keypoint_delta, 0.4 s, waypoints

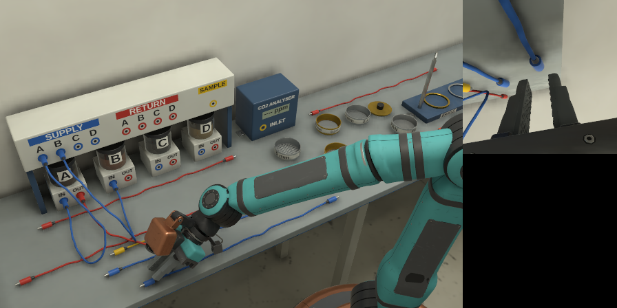R -174 1014 712, -70 60 -38, 48 0 -88, 20. Camera 1056, 0 67 74, 100 -1 0

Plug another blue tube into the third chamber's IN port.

R488527495500499498501499498
